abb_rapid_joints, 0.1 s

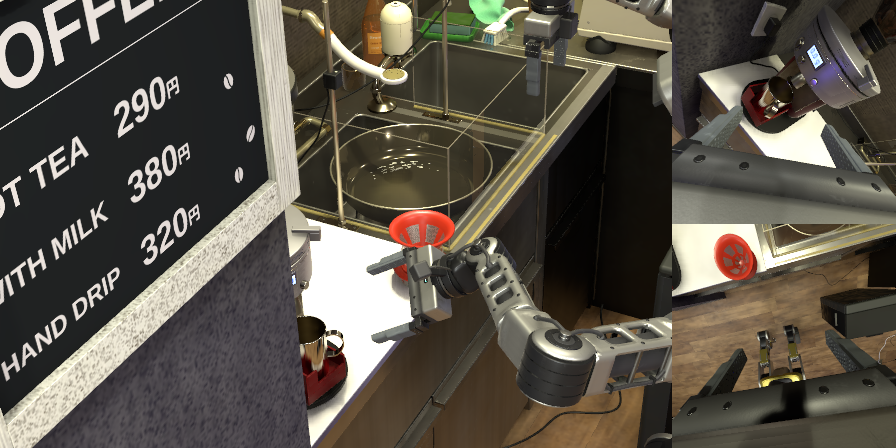R joints 147 11 -124 47 -37 115 -149, 444 -140 421, 0 0 -100, 0 -100 0, 110. L joints 128 60 -124 120 45 -67 -62, 545 301 198, 83 22 -50, 47 -76 45, 110. Torso joints 313. Camera -175 1511 1325, 45 -69 -57, -86 -51 -7
T_ROB_R: MoveAbsJ [146.8,10.9,-123.9,47.3,-36.9,115.2,-148.5], vmax, fine, tool0;
T_ROB_R: g_MoveTo 110.0;
T_ROB_L: MoveAbsJ [127.8,60.0,-123.8,120.0,44.9,-67.0,-62.2], vmax, fine, tool0;
T_ROB_L: g_MoveTo 110.0;
Set_torso [312.6];

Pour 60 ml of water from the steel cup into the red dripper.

T_ROB_R: MoveAbsJ [146.8,11.1,-123.9,47.8,-36.9,115.0,-148.4], vmax, fine, tool0;
T_ROB_L: MoveAbsJ [117.4,62.8,-124.0,117.8,22.7,-60.7,-70.4], vmax, fine, tool0;
Set_torso [313.6];
